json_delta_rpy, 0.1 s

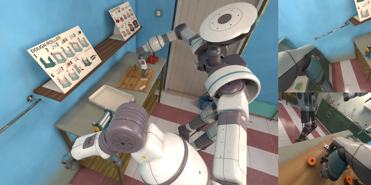R 476 -596 821, 0 0 -100, -14 99 0, 11, tips 24 35 133, 26 79 135, 8 54 93. L 656 565 1295, 0 0 -100, -100 0 0, 119, tips 21 14 152, 30 -130 154, 6 -130 154. Base. Camera 516 785 1796, 1 -75 -67, -100 -1 0

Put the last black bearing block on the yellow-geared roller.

{"right": {"grip": 0.06, "thumb": {"thumb_x": 0.0, "thumb_y": 1.4, "thumb_z": 0.0}, "index": {"index_x": -0.2, "index_y": -1.6, "index_z": 0.0}}}
